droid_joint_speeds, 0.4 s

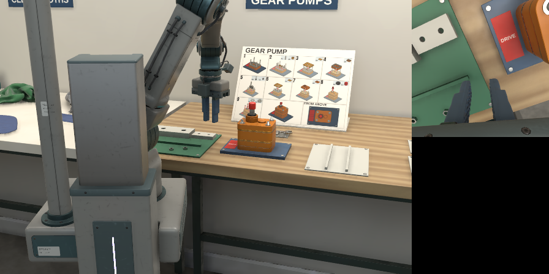R joints -69 -29 -86 127 -34 60 37, 349 -198 96, 1 0 -100, -58 -81 0, 23. Torso joints 448. Camera -1068 -212 492, 95 2 -31, 2 -100 -1

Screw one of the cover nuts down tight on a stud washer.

[-0.10, -0.28, 0.23, 0.28, -0.30, 0.04, -0.66, 0.79, 0.002]
